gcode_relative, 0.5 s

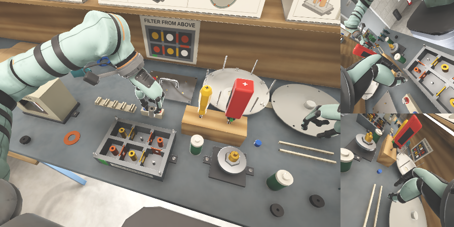R 457 -257 955, 0 0 -100, 46 89 0, 12, tips 12 22 105, 13 57 106, 6 36 62. L 389 165 995, 0 10 -100, 11 99 10, 4, tips 13 -28 105, 13 -53 105, 6 -38 53. Base. Head 17 46. Camera 140 23 1349, 56 20 -80, 28 -96 -4

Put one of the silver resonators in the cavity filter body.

T1 G91 G1 X0.0 Y-0.3 Z-0.1 A0.0 B0.0 C0.0 S12.4
T2 G91 G1 X-58.6 Y-21.6 Z-20.2 A2.5 B-0.3 C-19.7 S0.5
